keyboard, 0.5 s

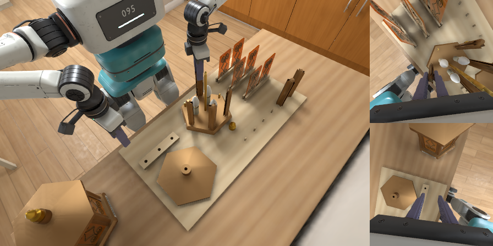R -256 567 296, 0 100 0, -79 0 62, 44. L 6 617 601, 0 100 0, 25 0 -97, 20. Base. Camera 781, -7 85 52, 100 8 0

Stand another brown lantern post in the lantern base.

L> r1 z18
